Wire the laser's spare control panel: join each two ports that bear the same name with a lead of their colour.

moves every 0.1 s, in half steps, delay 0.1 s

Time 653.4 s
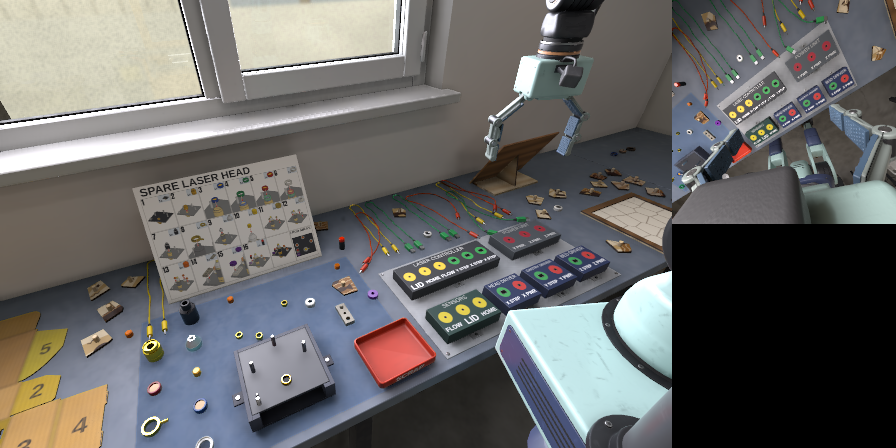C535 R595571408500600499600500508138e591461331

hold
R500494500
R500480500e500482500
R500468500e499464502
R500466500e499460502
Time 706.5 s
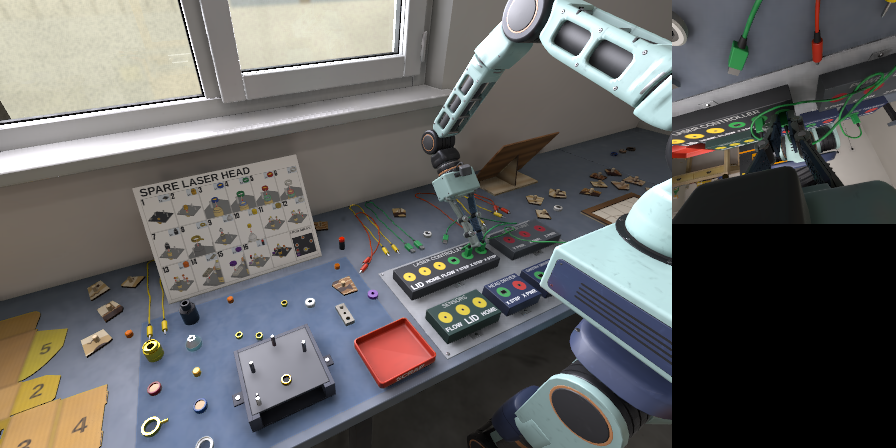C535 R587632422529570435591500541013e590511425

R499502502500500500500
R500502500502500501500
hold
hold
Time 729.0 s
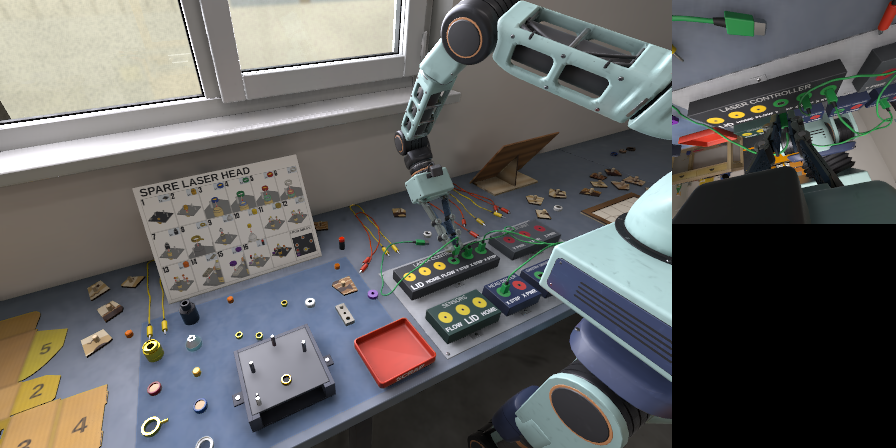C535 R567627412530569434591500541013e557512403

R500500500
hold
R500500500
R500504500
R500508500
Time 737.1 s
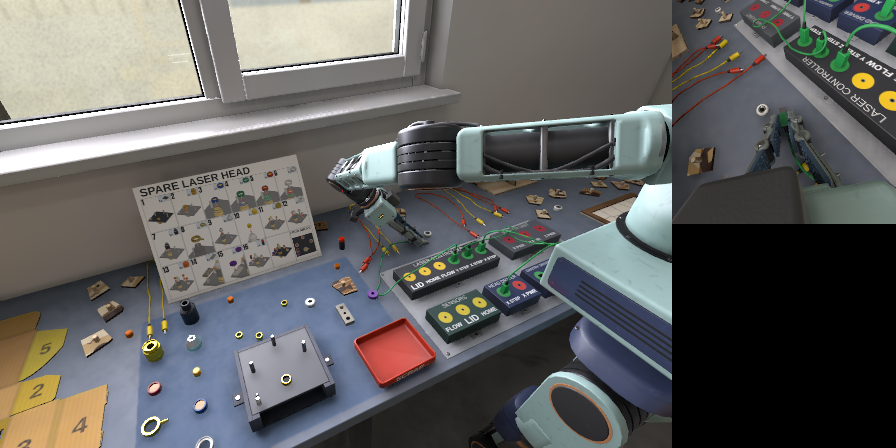C535 R552641436571571500499501400013e533550364

R500478493
R502456484
R504438475
R504416468501500498500
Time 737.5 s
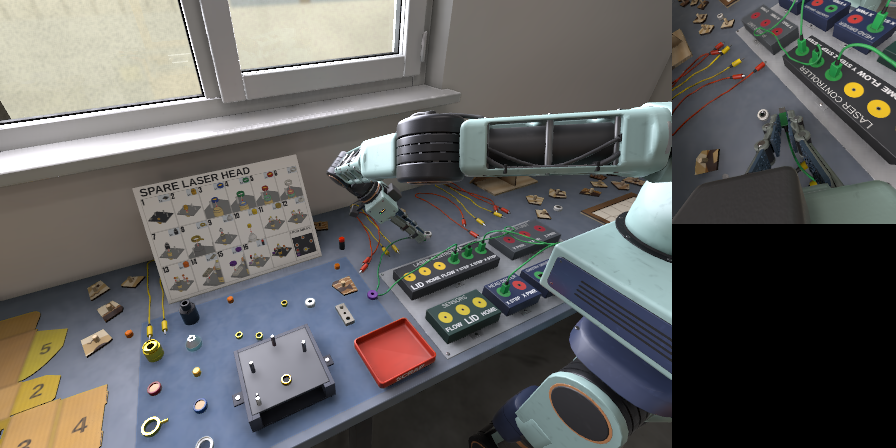C535 R552635434570572500499501400013e532546361

R506398462500500497500e495438444
R510388460494498498500e501430446
R518388463484492498500e506422465
R527386468464484501500e516404489
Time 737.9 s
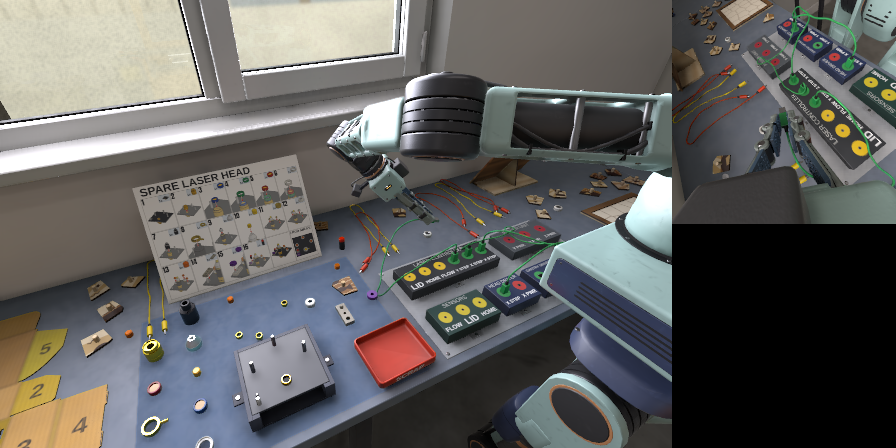C535 R554613425570572500501499400013e531532349

R539392472446474502500
R558408473434468508500
R578426473430464513500
R596454469431462519500
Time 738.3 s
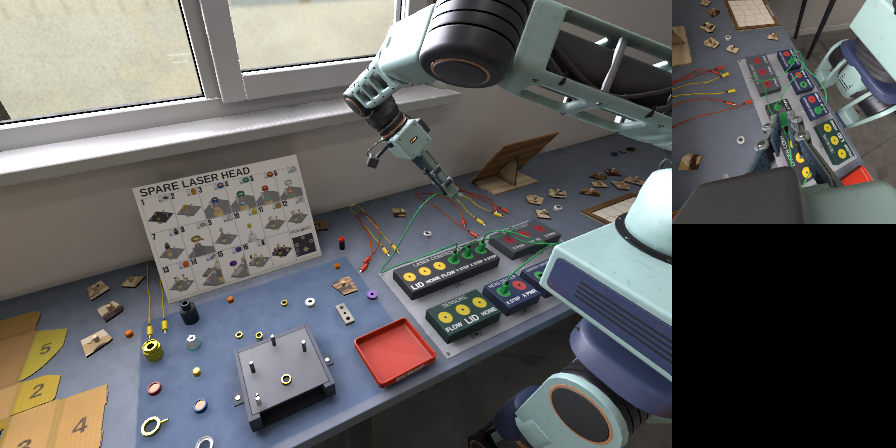C535 R564591419567573484523460411013e536509349

R606480465433462523500
R612498461434460528500
R612512461436460535500
R605536463438460539500e553454572
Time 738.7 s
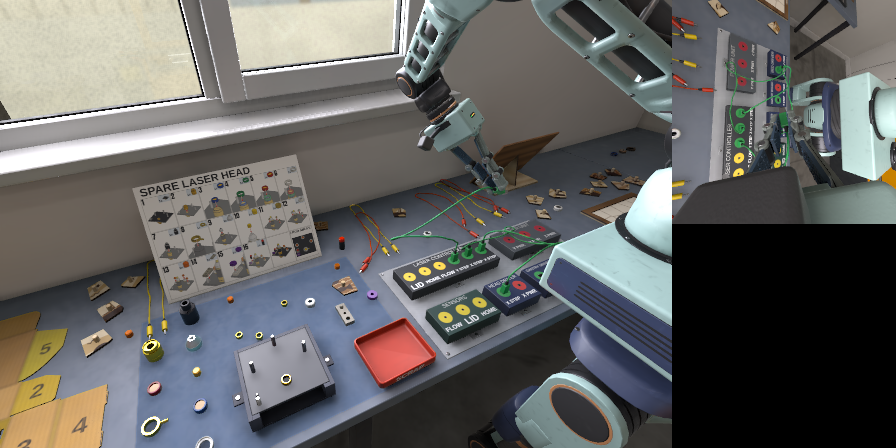C535 R587587410559574466556433451013e548488359

R594558468444460541500e545482584
R575582473449460544500e539504599
R558600479453460550500e537524610
R541606486456458555500e542536614
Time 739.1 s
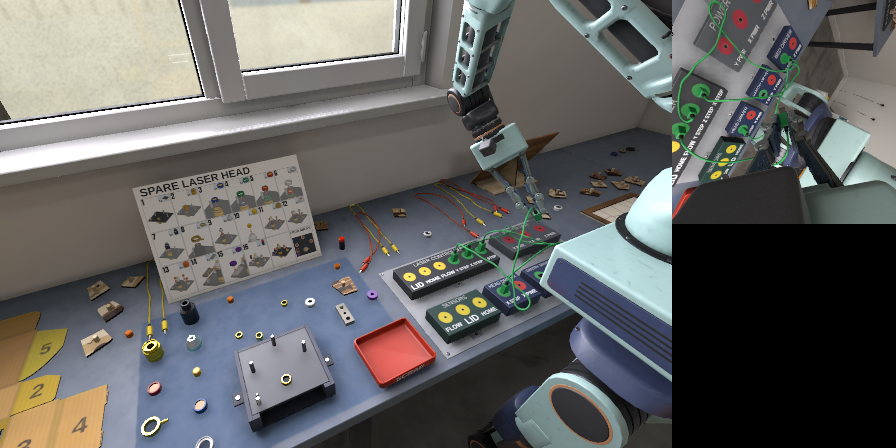C535 R606602403546574451584446499013e558483378

R524600491461460556500
R512582494470464553500
R506564495479470544500
R502544497487480530500
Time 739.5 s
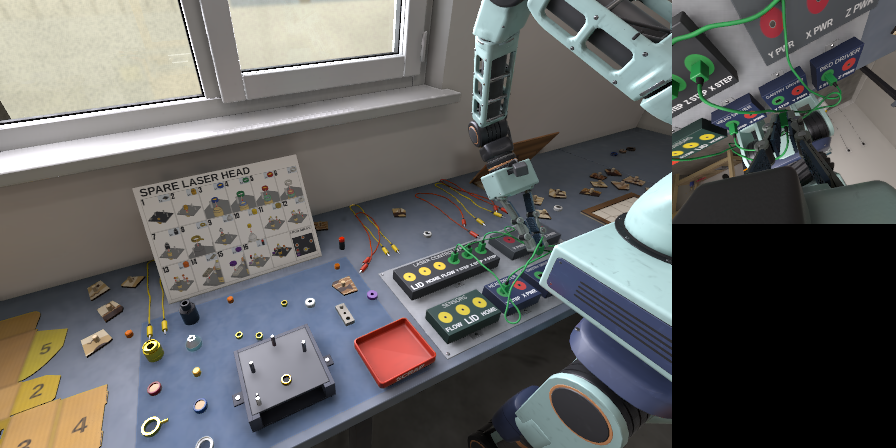C535 R611622401532575442593487534013e568492401

R501528498492490517500
R502516497497496508500
R504510491
R509504484
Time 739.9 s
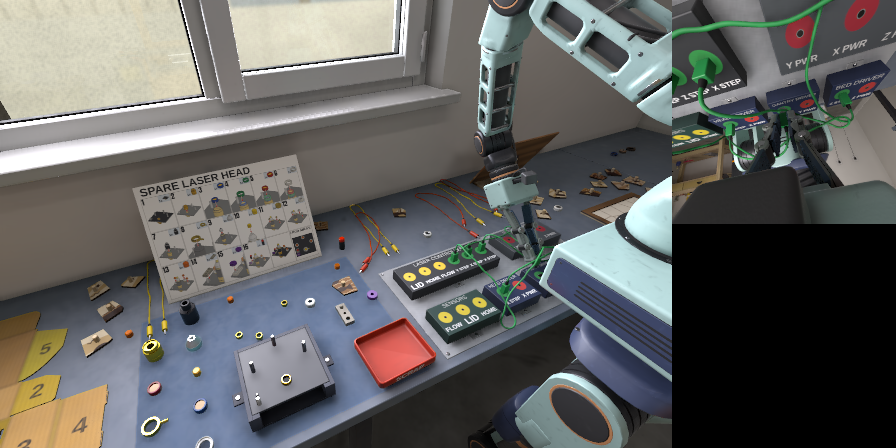C535 R611628400527575440591500541013e574496409

R514500478
R514500481
R510500487
R505500494
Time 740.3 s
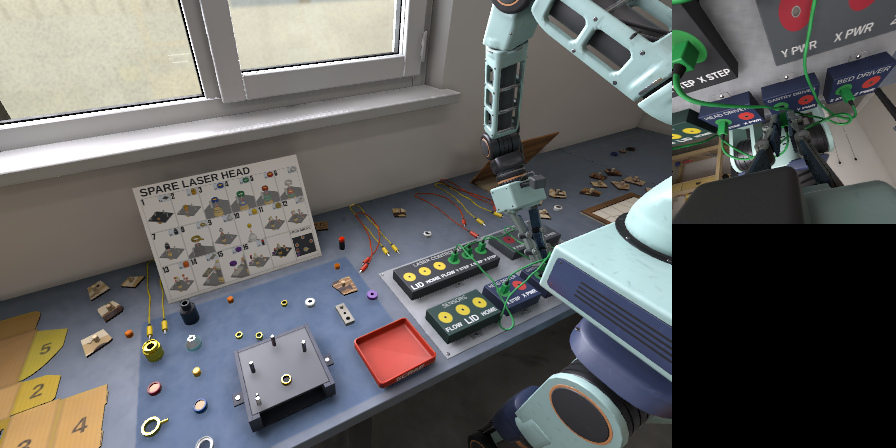C535 R613628397527575440591500541013e574495409

hold
hold
R500502500
hold
hold
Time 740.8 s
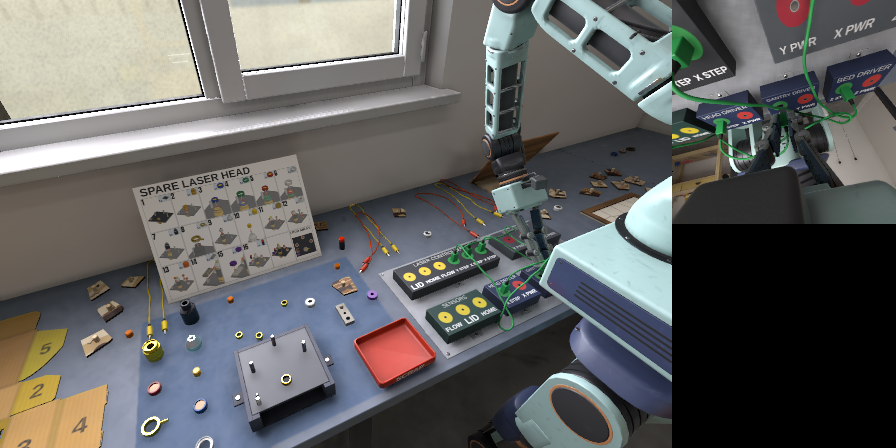C535 R614628396527575440591500541013e574495409

hold
R498500499
R497500498
R497502498
R498506499
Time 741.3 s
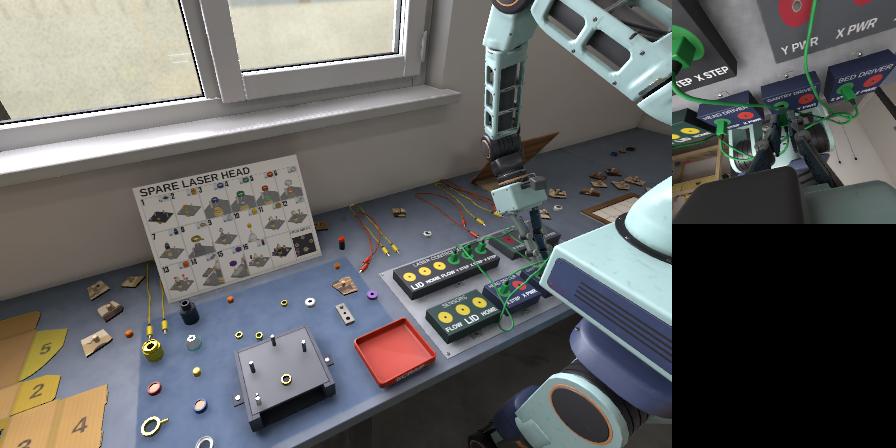C535 R613628396527575440591500541013e574495409

R500510500
R500512500
R500510500
R500512500
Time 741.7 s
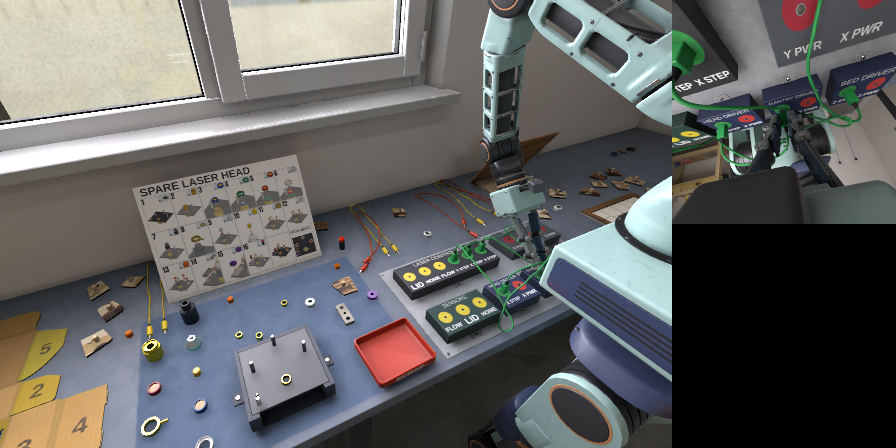C535 R613630396527575440591500541013e574497409

R500514500
R500514500
R501516498
R501518498
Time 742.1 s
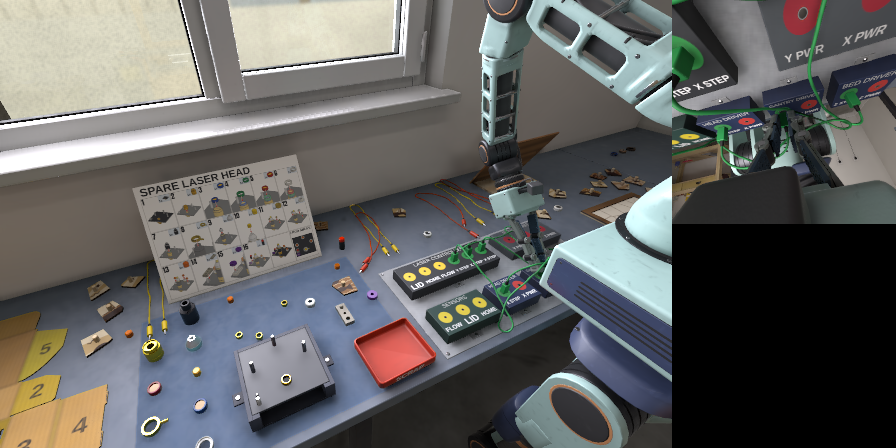C535 R613631396527575439591500541013e574498410

R501520498
R501520498
R501524498
R501528498e489520504
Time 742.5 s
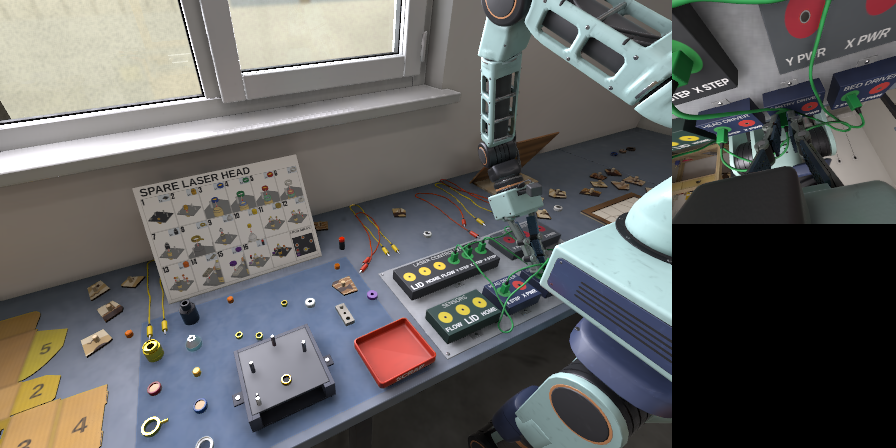C535 R613632396527574439591500541013e574500411

R500500500503500500500e500496497
hold
hold
hold
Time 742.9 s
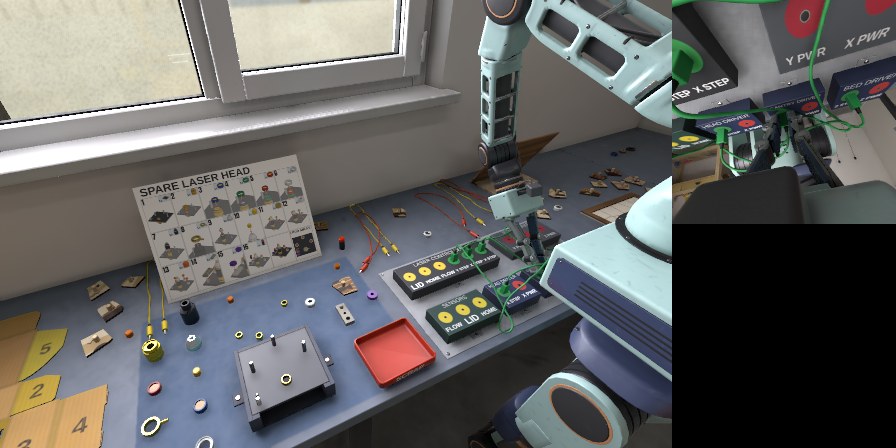C535 R613632396527575439591500541013e573499411

hold
hold
R501498498503500500500
hold
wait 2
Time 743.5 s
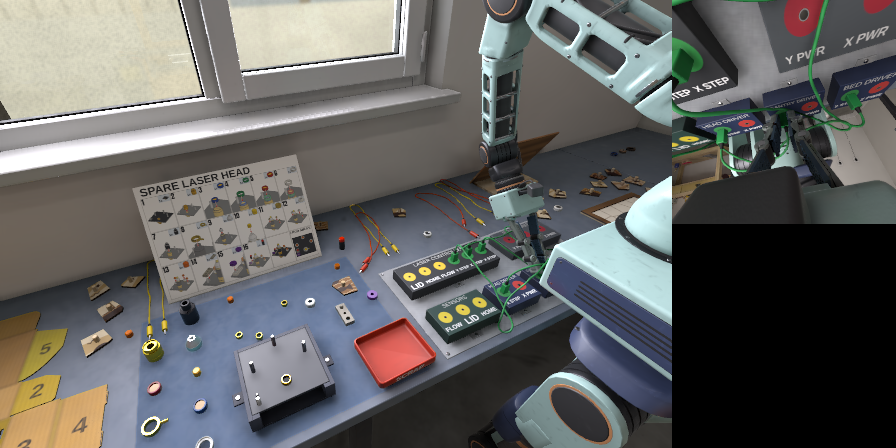C535 R613632396527576440591500541013e574498410

R501498498500500500511
hold
hold
hold
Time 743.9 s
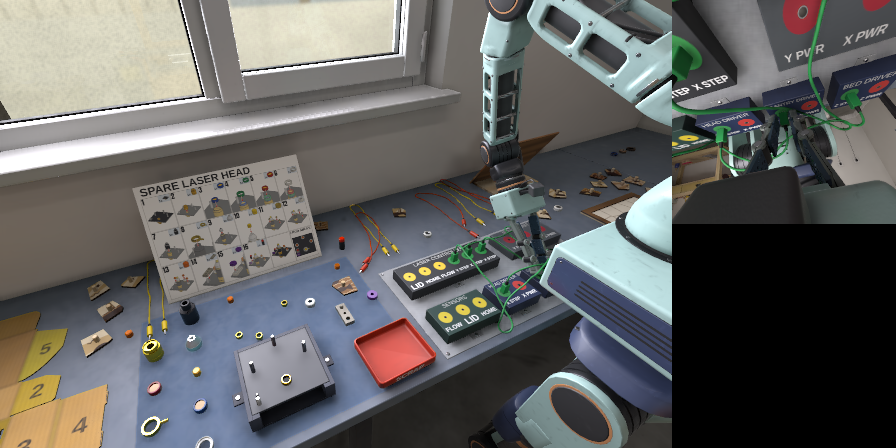C535 R613632395527576440591500541024e574498410

R498498503
R496494509
R491486518496494505500
R485474526493482512500
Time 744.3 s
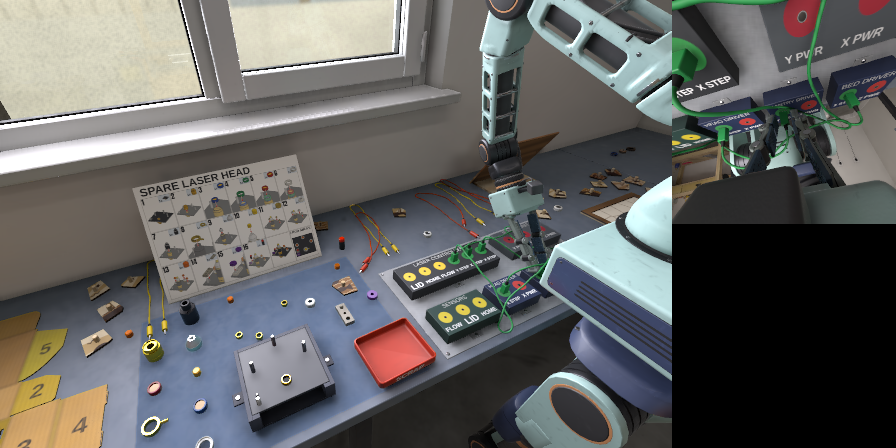C535 R613631397527575440591500541024e574497410

R480460533486464525500
R475442536479442542500
R476432539472428554500
R477428540467422558500
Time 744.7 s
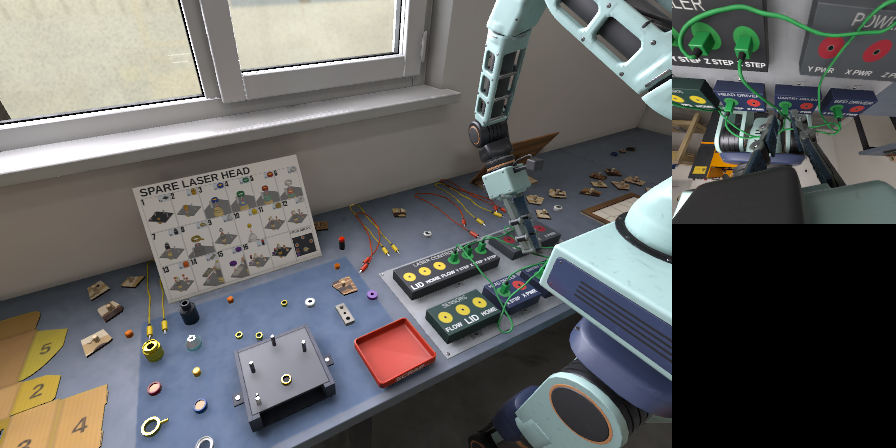C535 R608620404529575441569527567024e579491408

R475438546467420558500e541472498
R468452559466418559500e536490509
R468474566464418561500e531514528
R469496572463420560500
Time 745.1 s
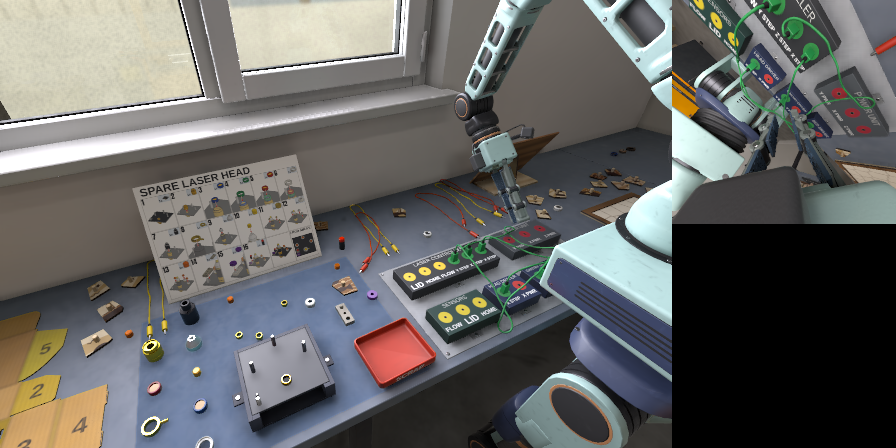C535 R602608416532574441501562579024e588483408

R472516571464422558500
R474532568464422558500
R478544563463420560500
R481556556463422560500
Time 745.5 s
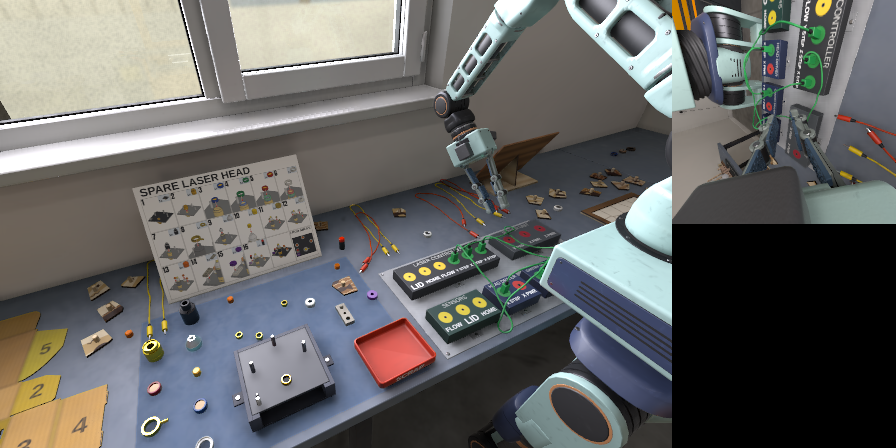C535 R597612432534572440434564540024e594494418

R484564548463420562500
R491564538463422560500
R496558529465428556500
R496552522468438549500
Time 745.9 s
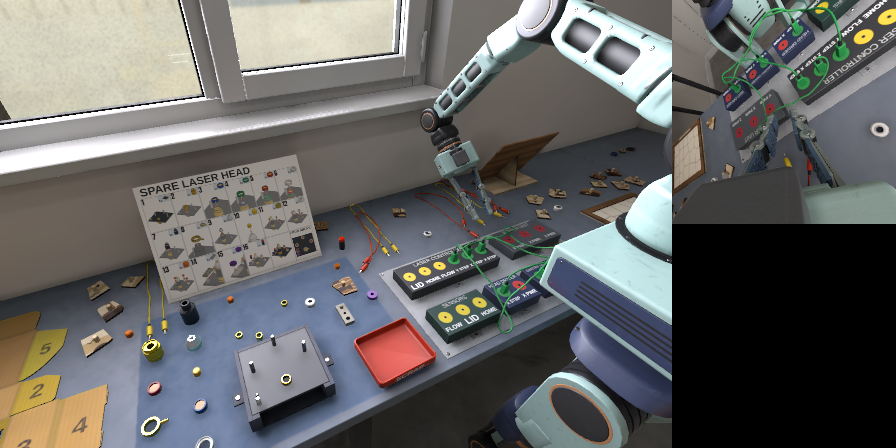C535 R594625442537571440407529477024e599511429

R498540513478452536500e523552520
R498528506486470522500e541540516
R500516503494486511500e539532514
R502510501e525516506
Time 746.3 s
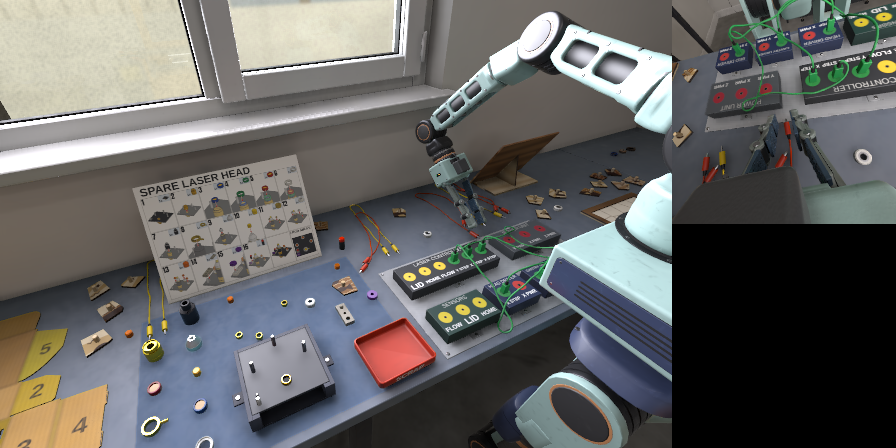C535 R594632445538571441415501447024e605524433

R500506497e513506502
R501504496
R504504495
hold
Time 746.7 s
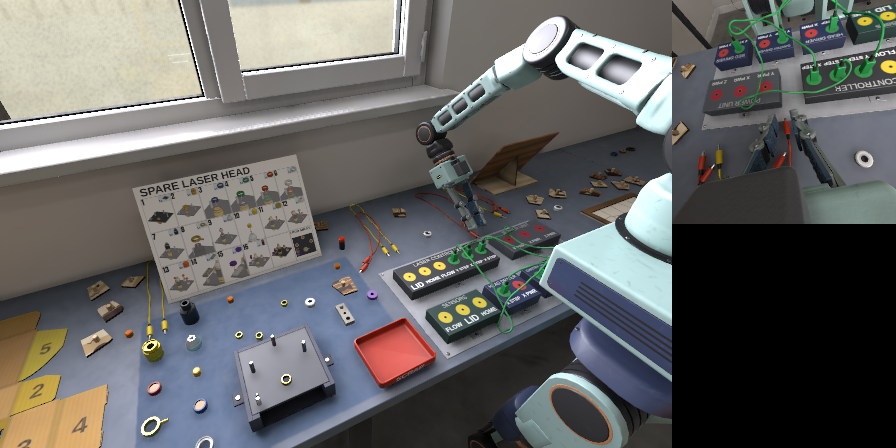C535 R594633444538571441416501446024e608526434

hold
hold
R498504509500504500500
R496510515500508500500
R498518513500508500500
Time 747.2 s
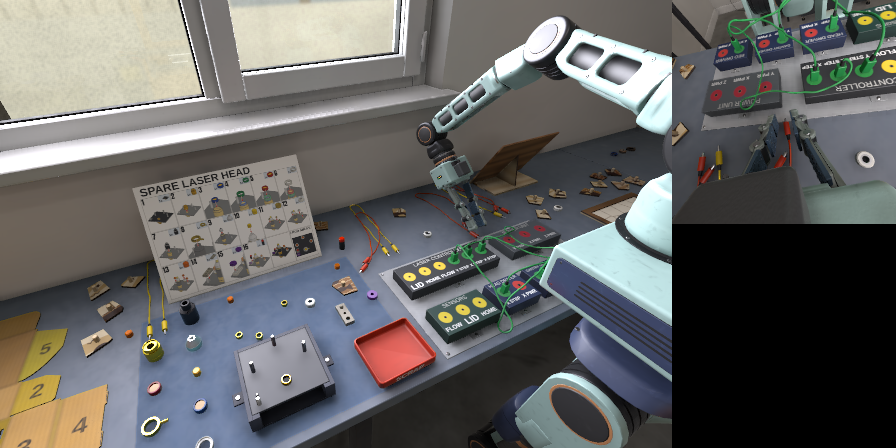C535 R594634445538572441415501447024e609527434

R497520510500506500500
R499520504
R499520502
R500516500
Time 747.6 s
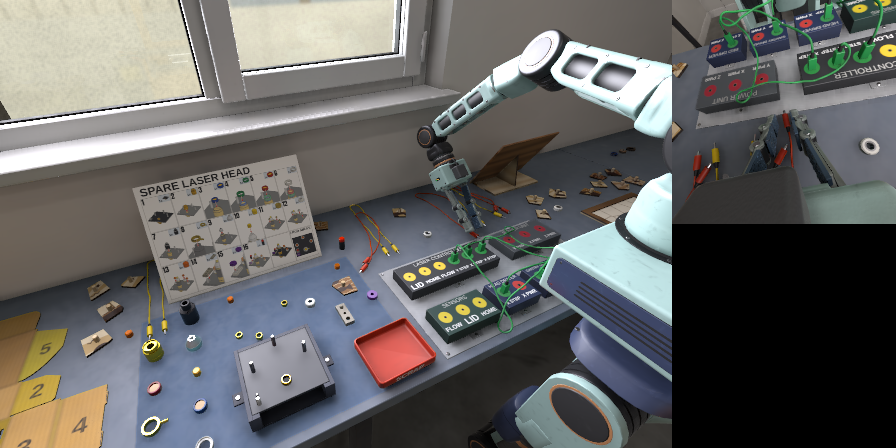C535 R594638447535571439413501451024e608532435

R500512500
hold
hold
hold
